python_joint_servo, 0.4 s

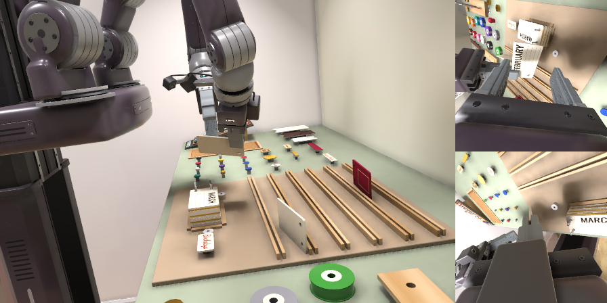R joints 14 10 53 104 62 42 -53, 337 -122 141, 1 60 -80, -30 -76 -57, 2. L joints -18 24 27 129 107 46 -91, 289 -45 166, -2 -71 -70, 2 70 -71, 70. Torso joints 752. Base. Camera 275 -832 292, 5 97 -23, 99 -9 -12
right.servo_j([0.240, 0.166, 0.921, 1.816, 1.077, 0.727, -0.925])
right.gripper.move(0.002)
left.servo_j([-0.308, 0.417, 0.470, 2.259, 1.862, 0.797, -1.582])
left.gripper.move(0.070)
torso.move(0.752)
base.move(0.000, 0.000, 0.000)

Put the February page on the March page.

right.servo_j([0.252, 0.153, 1.015, 1.762, 1.151, 0.831, -1.245])
right.gripper.move(0.000)
left.servo_j([-0.358, 0.451, 0.498, 2.217, 1.930, 0.804, -1.608])
